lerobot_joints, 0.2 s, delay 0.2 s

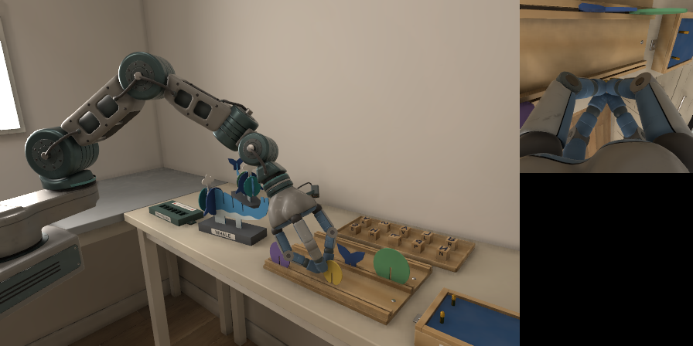R joints 4 68 48 85 24 17 74, 266 -587 52, -24 -54 -81, -88 -22 41, 5, tips 0 -12 156, 12 0 156, 0 12 157, -9 0 156. Torso joints 575. Base. Camera -316 -695 383, 91 35 -24, 35 -94 -6
{"j1.pos": 4.2, "j2.pos": 68.3, "j3.pos": 47.8, "j4.pos": 85.3, "j5.pos": 24.3, "j6.pos": 17.0, "j7.pos": 73.9, "grip.pos": 3, "thumb_x.pos": 0.0, "thumb_y.pos": -11.7, "thumb_z.pos": 155.5, "index_x.pos": 11.7, "index_y.pos": 0.0, "index_z.pos": 156.3, "middle_x.pos": 0.0, "middle_y.pos": 12.1, "middle_z.pos": 156.7, "ring_x.pos": -9.5, "ring_y.pos": 0.0, "ring_z.pos": 155.6, "t1.pos": 575.5, "forward.pos": 0.0, "left.pos": 0.0, "turn_left.pos": 0.0}

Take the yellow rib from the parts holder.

{"j1.pos": -1.0, "j2.pos": 77.4, "j3.pos": 35.9, "j4.pos": 97.1, "j5.pos": 15.8, "j6.pos": 13.6, "j7.pos": 63.5, "grip.pos": 0, "thumb_x.pos": 0.0, "thumb_y.pos": -7.0, "thumb_z.pos": 153.1, "index_x.pos": 2.1, "index_y.pos": 0.0, "index_z.pos": 151.0, "middle_x.pos": 0.0, "middle_y.pos": 1.3, "middle_z.pos": 150.9, "ring_x.pos": -0.7, "ring_y.pos": 0.0, "ring_z.pos": 150.8, "t1.pos": 575.4, "forward.pos": 0.0, "left.pos": 0.0, "turn_left.pos": 0.0}
